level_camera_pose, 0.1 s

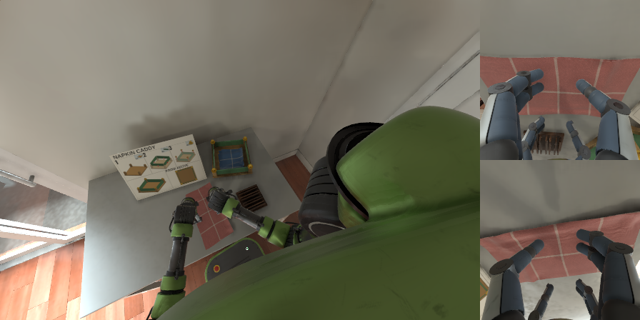R -123 876 274, -3 100 -4, 41 -2 -91, 50, tips 0 -34 146, 12 33 147, -12 33 146. L -232 873 225, 6 100 0, -40 2 91, 50, tips 0 34 146, 12 -33 147, -12 -33 147. Base. Camera 1726, 0 84 54, 100 0 0
R469719319497600496541498409050t500500500i500500500m500500500 L442718306506600500460502591050t500500500i500500500m500500500 B500500500

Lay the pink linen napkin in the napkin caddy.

R469725317496600496547498412050 L442723304506600501455502589050
